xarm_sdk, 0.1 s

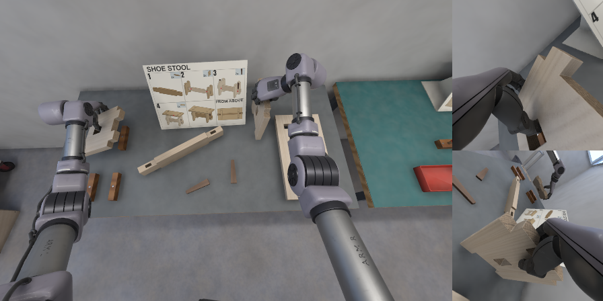R 689 -88 200, 33 7 -94, -21 98 0, 18, tips 15 28 124, 22 61 126, 5 62 125, -12 61 122, -31 61 109. L 566 587 122, -8 8 -99, -99 -13 7, 75, tips 13 -4 124, 25 -93 125, 5 -94 125, -14 -88 121, -37 -87 109. Base. Camera 215 6 831, 36 4 -93, 11 -99 0
right.set_servo_cartesian([689.1, -87.6, 200.2, 179.8, 19.9, -168.2])
right.set_gripper_position(160)
right.move_thumb(15.4, 28.5, 124.0)
right.move_index(21.7, 61.4, 125.6)
right.move_middle(5.0, 61.6, 125.2)
right.move_ring(-12.0, 60.9, 121.8)
right.move_little(-31.0, 61.2, 108.9)
left.set_servo_cartesian([565.9, 587.3, 122.3, 176.0, 5.2, -82.8])
left.set_gripper_position(661)
left.move_thumb(13.4, -3.8, 124.5)
left.move_index(24.7, -93.2, 125.5)
left.move_middle(5.0, -93.7, 125.0)
left.move_ring(-14.5, -88.1, 121.2)
left.move_little(-36.5, -87.4, 109.3)
base.move(0.0, 0.0, 0.0)

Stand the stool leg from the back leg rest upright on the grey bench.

right.set_servo_cartesian([690.2, -87.2, 202.4, 179.8, 19.9, -168.2])
right.set_gripper_position(30)
right.move_thumb(17.1, 60.4, 111.1)
right.move_index(20.7, 42.8, 118.2)
right.move_middle(5.0, 53.4, 121.9)
right.move_ring(-12.0, 56.1, 119.9)
right.move_little(-33.9, 60.4, 108.8)
left.set_servo_cartesian([552.8, 573.7, 138.4, 173.9, -5.2, -82.3])
left.set_gripper_position(531)
left.move_thumb(15.2, -39.6, 119.6)
left.move_index(23.7, -72.2, 125.5)
left.move_middle(5.0, -82.8, 124.3)
left.move_ring(-14.4, -83.5, 121.4)
left.move_little(-36.2, -87.2, 109.7)
